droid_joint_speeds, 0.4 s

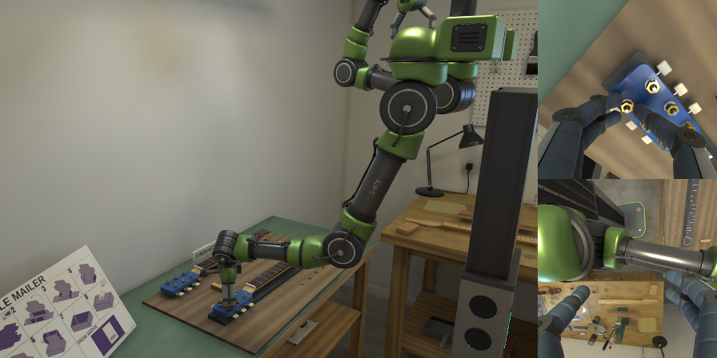R joints 14 93 114 9 104 -9, 222 -273 1747, -17 4 -98, 99 0 -17, 90, tips 0 -54 146, 12 53 147, -12 53 147. L joints 12 14 72 37 -69 110, 577 264 931, -2 0 -100, 65 -76 -1, 12, tips 0 16 145, 12 -14 146, -12 -14 147. Torso joints 836. Base. Camera -177 1191 1672, 53 -81 -27, -84 -55 1

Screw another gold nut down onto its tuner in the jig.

[0.00, 0.00, 0.00, 0.00, 0.00, 0.00, 0.29, 0.000, 0.000, 0.000, 0.000, 0.000, 0.000, 0.000, 0.000, 0.000, -0.19, -0.10, 0.11, -1.03, 0.54, 1.84, 0.90, 0.000, 0.000, 0.000, 0.000, 0.000, 0.000, 0.000, 0.000, 0.000, 0.000, 0.000, 0.000, 0.000]
